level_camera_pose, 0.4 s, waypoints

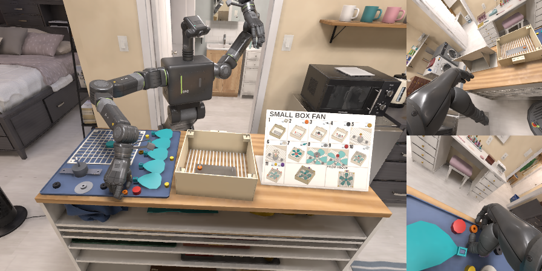R -275 631 564, 0 100 0, -18 0 -98, 16, tips 17 25 106, 17 69 107, 6 43 74, -10 40 66, -21 39 60. L 236 198 1166, 0 100 0, -40 0 92, 96, tips 15 12 123, 21 -106 124, 4 -106 125, -13 -107 122, -28 -104 102. Base. Camera 640, 2 55 84, 100 -3 0
R431658391500600500482500402016t500500500i500500500m500500500r500500500l500500500 L559549541500600500460500592096t500500500i500500500m500500500r500500500l500500500 B500500500

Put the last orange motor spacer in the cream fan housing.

R431658391501600500481500402008t500505500i500495500r500500499
